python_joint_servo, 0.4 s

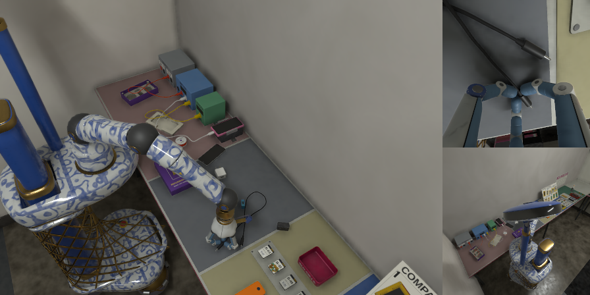R joints 66 63 14 70 -22 51 89, 349 -501 -1, -7 -4 -100, -70 -71 8, 10, tips 0 -7 132, 14 8 132, -13 8 133. Torso joints 551. Base. Camera 26 -1039 1180, 35 59 -73, 86 -51 0
arm.servo_j([1.146, 1.092, 0.238, 1.217, -0.380, 0.888, 1.561])
arm.gripper.move(0.010)
arm.move_thumb(0.000, -0.007, 0.132)
arm.move_index(0.014, 0.008, 0.132)
arm.move_middle(-0.013, 0.008, 0.133)
torso.move(0.551)
base.move(0.000, 0.000, 0.000)

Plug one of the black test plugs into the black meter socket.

arm.servo_j([1.145, 1.096, 0.236, 1.215, -0.382, 0.886, 1.562])
arm.gripper.move(0.007)
arm.move_thumb(0.000, 0.011, 0.116)
arm.move_index(-0.012, -0.007, 0.108)
arm.move_middle(0.013, -0.008, 0.108)
